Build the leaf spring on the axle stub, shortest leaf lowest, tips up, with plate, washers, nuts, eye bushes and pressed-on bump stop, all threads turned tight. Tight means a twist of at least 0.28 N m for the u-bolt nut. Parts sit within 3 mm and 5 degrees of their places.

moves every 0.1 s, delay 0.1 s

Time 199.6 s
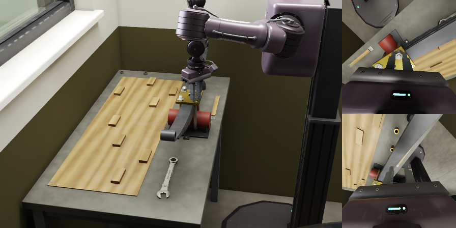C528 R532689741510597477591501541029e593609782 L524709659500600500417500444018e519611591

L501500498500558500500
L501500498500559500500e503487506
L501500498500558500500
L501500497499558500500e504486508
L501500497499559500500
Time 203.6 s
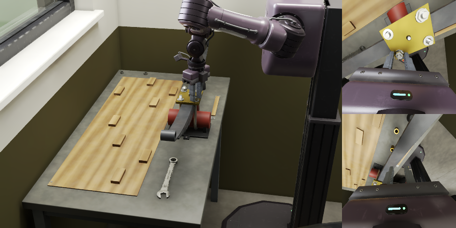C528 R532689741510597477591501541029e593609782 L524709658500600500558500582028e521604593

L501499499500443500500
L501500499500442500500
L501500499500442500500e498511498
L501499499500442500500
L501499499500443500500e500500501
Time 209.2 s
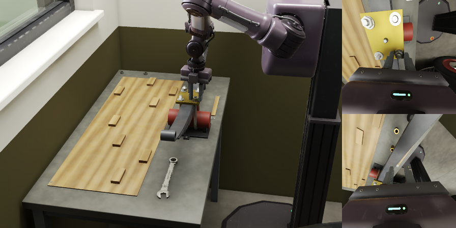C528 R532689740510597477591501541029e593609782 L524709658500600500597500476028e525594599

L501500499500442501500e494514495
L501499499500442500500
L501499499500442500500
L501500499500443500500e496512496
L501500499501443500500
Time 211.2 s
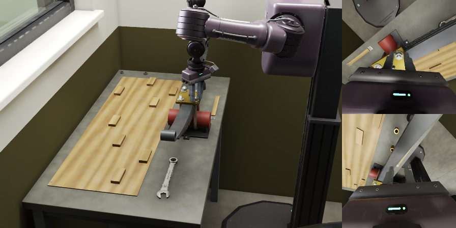C528 R532689741510597477591501541029e593609782 L524709658500600500425500433026e519611591

hold
hold
L500499499500504501500
L500499499500524501500e501494504
L500500499500546500500
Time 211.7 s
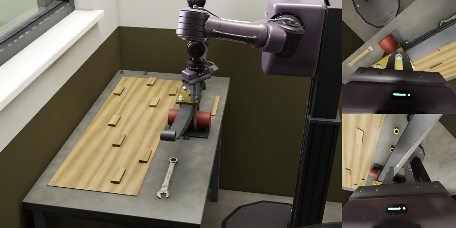C528 R532689741510597477591500541029e593609782 L524709658500600500421500439018e519611590

L501500499500556500500e503487507
L501500499500557501500
L501500499500557501500
L501500499500558500500e504486508
L502500499500558500500
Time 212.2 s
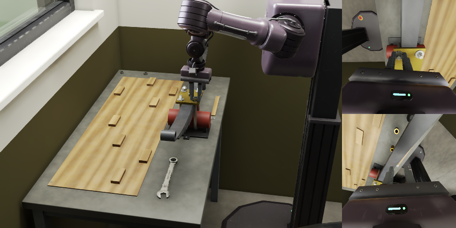C528 R532689741510597477591500541029e593609782 L524709658500600500407500538018e521605593

L502500499500557501500
L502500499500557501500e504488508
L502500498499558500500
L502500498499558500500e505487510
L503500498500558500500
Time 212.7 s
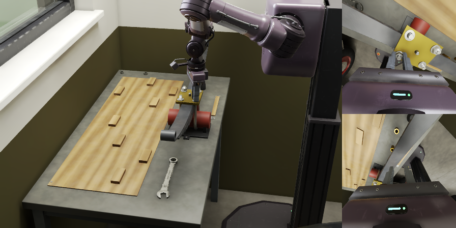C528 R532689741510597477591501541029e594609782 L524710659500600500491500600018e523597597

L503500498499558500500e507485511
L503500497499557500500
L502500497499557500500
L502500497499558500500e502496505
L502500497499558500500e500499503
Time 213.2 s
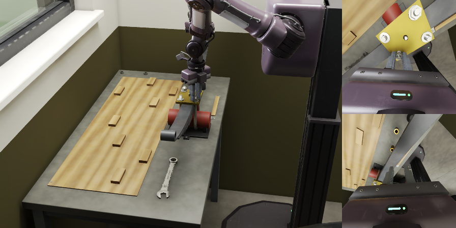C528 R532689741510597477591501541029e594609782 L524710659500600500584500554018e527590602

L502500496499558500500e500500502
L502500496499557500500e498503500
L501500496499557500500e500500503
L501500496499558500500e500500502
L501500496499558501500e500500502
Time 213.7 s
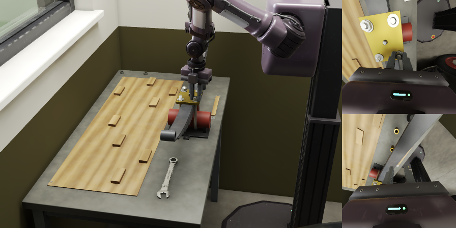C528 R532689741510597477591501541029e593609782 L524710659500600500587500450018e527589602

L500500496499557501500e498503500
L500500497499554500510e500500503
L500500497499533500500
L500500497500512501500
hold
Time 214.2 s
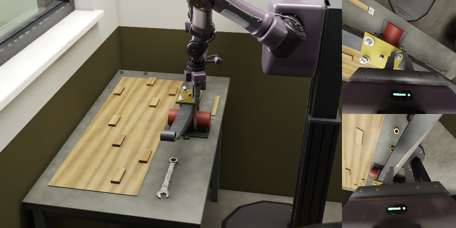C528 R532689740510597477591501541029e593609782 L524710658500600500521500402028e527589603

L501499499500496500500
L501499499500476500500
L501499499500456500500
L501500499500447500500
L500500499500445500500
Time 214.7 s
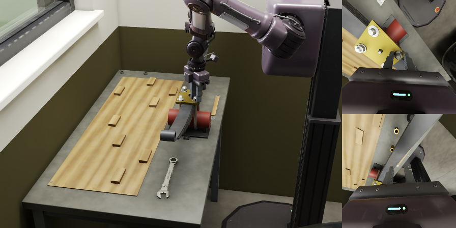C528 R532689741510597477591501541029e593609782 L524710658500600500560500420028e526591600

L500500499500444500500e493513494
L501499499500444500500
L501499499500445501500
L501500499500445501500
L501500499501445500500e496513494
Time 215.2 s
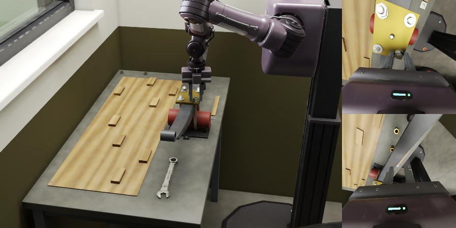C528 R532689741510597477591501541029e593609782 L524710658500600499599500513028e522599596

L501499499501445500500
L501499499500445500500
L501500499500445500500
L501500499500445501500e497511498
L501499499500444501500
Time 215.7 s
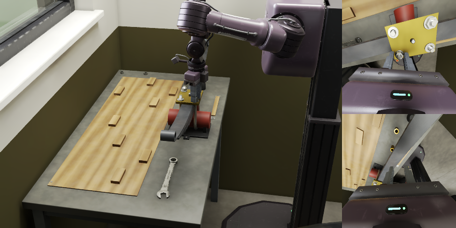C528 R532689741510597477591501541029e593609782 L524710658500600500539500592028e520607593

L501499499500445500500
L501500499501445500500
L501500499501445500500e500503501
L501500498500445500500e500498501
L501499499500445500500e499503500
